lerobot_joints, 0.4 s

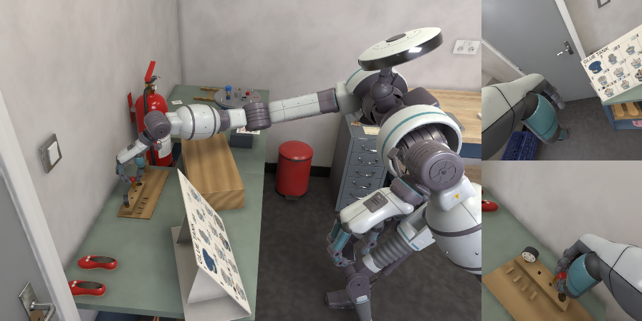R joints 98 15 -51 54 39 -67 23, 1035 -87 90, 0 0 -100, 99 12 0, 12, tips 21 41 153, 34 73 154, 9 74 155. L joints 6 68 73 127 79 -108 26, 417 593 383, 0 0 -100, -97 -26 0, 40, tips 21 -27 153, 30 -88 155, 6 -88 154. Torso joints 401. Base. Camera 721 1152 1006, -8 -83 -56, -100 7 3
{"right_j1.pos": 98.0, "right_j2.pos": 14.5, "right_j3.pos": -51.4, "right_j4.pos": 54.0, "right_j5.pos": 39.3, "right_j6.pos": -66.6, "right_j7.pos": 22.7, "right_grip.pos": 10, "right_thumb_x.pos": 21.4, "right_thumb_y.pos": 41.3, "right_thumb_z.pos": 152.9, "right_index_x.pos": 34.1, "right_index_y.pos": 72.6, "right_index_z.pos": 154.5, "right_middle_x.pos": 9.2, "right_middle_y.pos": 74.3, "right_middle_z.pos": 154.7, "left_j1.pos": 6.1, "left_j2.pos": 68.1, "left_j3.pos": 73.1, "left_j4.pos": 126.7, "left_j5.pos": 79.0, "left_j6.pos": -107.7, "left_j7.pos": 25.5, "left_grip.pos": 34, "left_thumb_x.pos": 21.1, "left_thumb_y.pos": -27.5, "left_thumb_z.pos": 153.2, "left_index_x.pos": 29.7, "left_index_y.pos": -88.3, "left_index_z.pos": 154.5, "left_middle_x.pos": 6.0, "left_middle_y.pos": -88.1, "left_middle_z.pos": 154.3, "t1.pos": 401.1, "forward.pos": 0.0, "left.pos": 0.0, "turn_left.pos": 0.0}

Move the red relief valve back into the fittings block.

{"right_j1.pos": 97.3, "right_j2.pos": 14.9, "right_j3.pos": -51.5, "right_j4.pos": 55.5, "right_j5.pos": 38.9, "right_j6.pos": -67.1, "right_j7.pos": 23.7, "right_grip.pos": 0, "right_thumb_x.pos": 22.3, "right_thumb_y.pos": 55.0, "right_thumb_z.pos": 149.0, "right_index_x.pos": 32.9, "right_index_y.pos": 66.7, "right_index_z.pos": 152.5, "right_middle_x.pos": 8.8, "right_middle_y.pos": 67.3, "right_middle_z.pos": 151.8, "left_j1.pos": 6.1, "left_j2.pos": 68.1, "left_j3.pos": 73.1, "left_j4.pos": 126.8, "left_j5.pos": 79.0, "left_j6.pos": -107.7, "left_j7.pos": 25.5, "left_grip.pos": 34, "left_thumb_x.pos": 21.0, "left_thumb_y.pos": -27.0, "left_thumb_z.pos": 153.2, "left_index_x.pos": 29.7, "left_index_y.pos": -88.4, "left_index_z.pos": 154.6, "left_middle_x.pos": 6.0, "left_middle_y.pos": -88.2, "left_middle_z.pos": 154.3, "t1.pos": 401.0, "forward.pos": -0.2, "left.pos": -0.1, "turn_left.pos": 0.0}
